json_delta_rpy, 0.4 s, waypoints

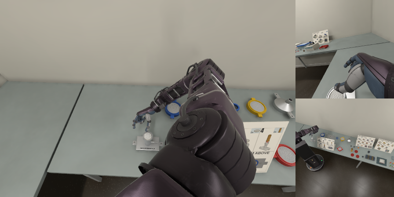R 314 -277 1000, -33 73 -60, 91 41 -1, 33, tips 13 8 104, 13 71 105, 5 37 62, -8 34 55, -18 33 50. Base. Head -52 53. Camera 97 -62 1643, 38 -47 -80, -78 -62 0

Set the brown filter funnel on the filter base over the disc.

{"arm": {"position": {"x": 1.9, "y": 0.5, "z": 0.9}, "rotation": {"roll": -0.1, "pitch": -0.8, "yaw": 0.0}, "grip": 0.42, "thumb": {"thumb_x": 0.1, "thumb_y": -0.9, "thumb_z": 0.0}, "index": {"index_x": 0.1, "index_y": 0.5, "index_z": 0.0}, "middle": {"middle_x": 0.0, "middle_y": 0.0, "middle_z": 1.0}, "ring": {"ring_x": -0.1, "ring_y": 0.0, "ring_z": -0.9}, "little": {"little_x": 0.2, "little_y": -0.1, "little_z": 0.0}}, "base": {"forward": 0.2, "left": 0.1, "turn_left": 0.0}}
